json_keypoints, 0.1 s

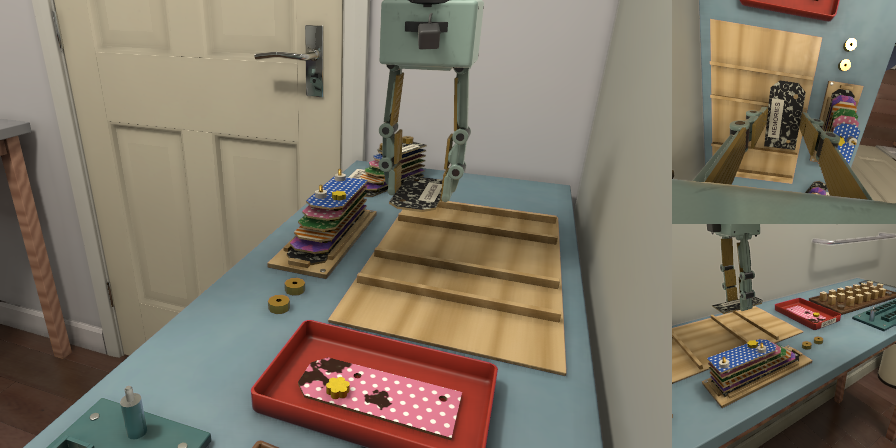R 676 492 1058, 1 0 -100, -100 -1 -1, 64. Camera 808 -215 1302, -32 86 -41, 94 35 1
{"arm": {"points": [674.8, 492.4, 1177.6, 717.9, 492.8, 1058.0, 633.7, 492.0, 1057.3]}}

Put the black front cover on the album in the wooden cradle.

{"arm": {"points": [627.3, 520.4, 1177.7, 668.5, 521.0, 1057.8, 586.4, 520.2, 1057.7]}}
